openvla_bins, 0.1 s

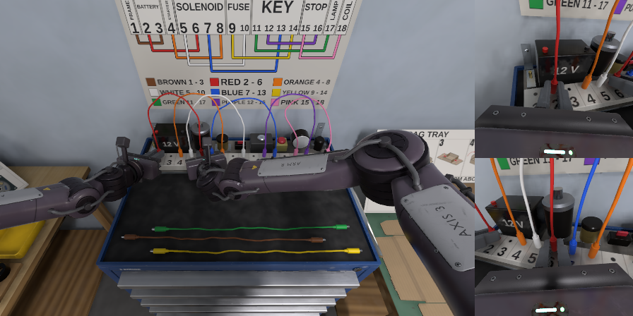R -114 -13 750, -28 -37 89, 95 -22 21, 11. L -254 -14 748, 24 -37 90, 97 18 -18, 11. Base. Head 0 46. Camera 583, 0 -69 -72

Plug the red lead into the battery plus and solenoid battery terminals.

128 129 128 128 128 127 49 128 129 128 128 128 128 60 128 128 128 128 128
